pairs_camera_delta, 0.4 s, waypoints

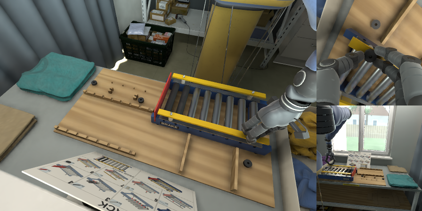R 350 101 568, 0 59 81, -98 15 -11, 18, tips 0 -21 176, 15 20 177, -15 19 177. Base. Camera 653, 0 -59 -81

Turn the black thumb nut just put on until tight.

position x=-2 y=+0 z=-1 rotation rx=-0.5 ry=+29.1 rz=+39.8 grip=-15 thumb thumb_x=+0 thumb_y=+13 thumb_z=-5 index index_x=+0 index_y=-7 index_z=-2 middle middle_x=+0 middle_y=-6 middle_z=-2 | base forward=+0 left=+0 turn_left=+0.0
